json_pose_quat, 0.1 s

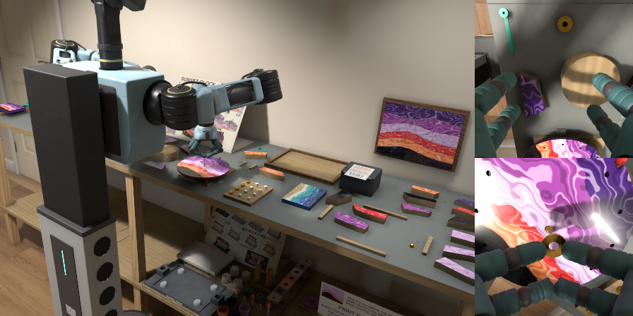R 409 -44 77, 1 0 -100, 71 -70 1, 11, tips 19 -14 109, 19 14 109, -19 8 106, -19 -7 106. L 396 233 129, 0 0 -100, 100 0 0, 71, tips 19 44 131, 19 -44 131, -19 -44 131, -19 44 131. Base. Camera -676 -919 649, 77 52 -38, 57 -82 4
{"right": {"position": [0.409, -0.044, 0.077], "rotation": [0.002, 0.923, 0.386, 0.004], "gripper": 0.011, "thumb": [0.019, -0.014, 0.109], "index": [0.019, 0.014, 0.109], "middle": [-0.019, 0.008, 0.106], "ring": [-0.019, -0.007, 0.106]}, "left": {"position": [0.396, 0.233, 0.129], "rotation": [0.001, -0.708, -0.707, 0.000], "gripper": 0.071, "thumb": [0.019, 0.044, 0.131], "index": [0.019, -0.044, 0.131], "middle": [-0.019, -0.044, 0.131], "ring": [-0.019, 0.044, 0.131]}, "base": [0.000, 0.000, 0.000]}

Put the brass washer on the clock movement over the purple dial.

{"right": {"position": [0.403, -0.042, 0.075], "rotation": [0.001, 0.921, 0.388, 0.001], "gripper": 0.000, "thumb": [0.019, -0.009, 0.105], "index": [0.019, 0.007, 0.105], "middle": [-0.019, 0.007, 0.106], "ring": [-0.019, -0.007, 0.105]}, "left": {"position": [0.396, 0.234, 0.128], "gripper": 0.072, "index": [0.019, -0.043, 0.131]}}
